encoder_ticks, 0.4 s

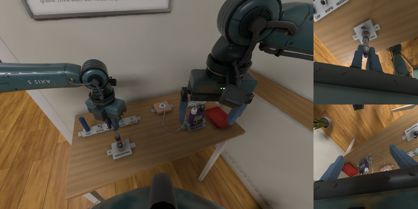R joints 107 39 -82 122 -69 98 -94, 334 -113 301, 0 0 -100, 0 100 0, 110. L joints 100 46 -103 115 -87 81 52, 408 170 167, 0 0 -100, -28 -96 0, 15. Torso joints 409. Base. Camera 113 3 544, 74 2 -67, 3 -100 0
3260,2488,1113,3436,1261,3163,976,110,3182,2569,872,3355,1062,2974,2640,15,409,0,0,2048

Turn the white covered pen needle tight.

3261,2488,1113,3436,1261,3163,976,110,3175,2570,881,3355,1059,2979,2460,10,409,0,0,2048
